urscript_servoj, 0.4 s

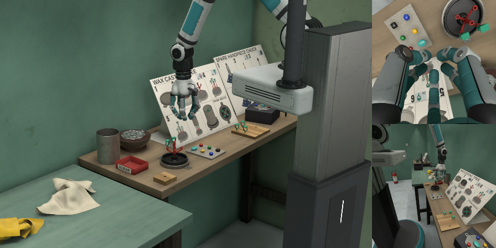R joints -18 41 115 0 29 -3, 485 140 166, -7 -3 -100, 93 36 -7, 24, tips 0 -21 146, 20 -6 146, 11 16 146, -12 16 146, -19 -6 147. Torso joints 862. Base. Camera -1045 1407 865, 72 -60 -35, -64 -77 1
servoj([-0.3166, 0.7148, 1.9986, -0.0049, 0.5009, -0.0520])
rq_move(216)
set_thumb([0.000, -0.021, 0.146])
set_index([0.020, -0.006, 0.146])
set_middle([0.011, 0.016, 0.146])
set_ring([-0.012, 0.016, 0.146])
set_little([-0.019, -0.006, 0.147])
set_torso([0.862])
set_base([0.000, 0.000, 0.0000])

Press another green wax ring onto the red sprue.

servoj([-0.1147, 0.7043, 2.0196, -0.0927, 0.4876, -0.5265])
rq_move(215)
set_index([0.020, -0.006, 0.147])
set_little([-0.020, -0.006, 0.147])
set_base([0.000, 0.000, 0.0002])
